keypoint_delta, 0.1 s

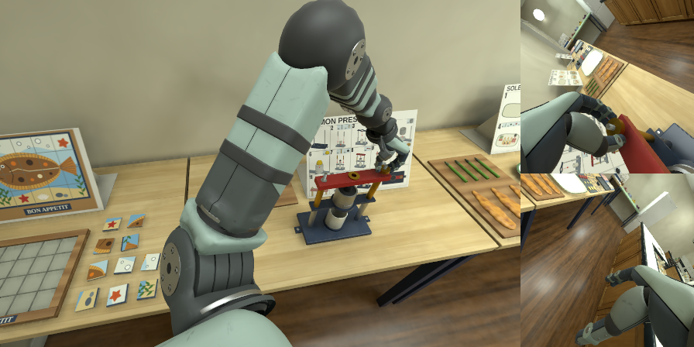R 447 370 -117, 0 100 0, 100 0 0, 81, tips 13 -8 103, 20 86 105, 5 88 106, -9 34 55. L 338 434 433, 0 100 0, -99 0 -16, 21, tips 13 -20 104, 20 -54 106, 5 -54 104, -9 -35 49. Base. Head 65 46. Camera 1553, 0 72 69, 100 0 0

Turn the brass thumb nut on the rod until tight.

R500500500t500500500i500502500m500500500r500500500 L500500501514500514485500487t500485496i498511497m500504499r500499498 B500500500
